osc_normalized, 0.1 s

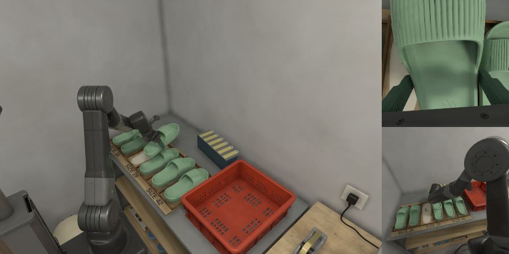R 510 324 165, 39 7 -92, 19 -98 0, 94. Base. Camera -20 -688 1034, 51 65 -56, 78 -63 -3

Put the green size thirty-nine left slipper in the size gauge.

[-0.050, 0.134, -0.020, 0.000, -0.002, -0.073, -0.53, 0.000, 0.000, 0.000]
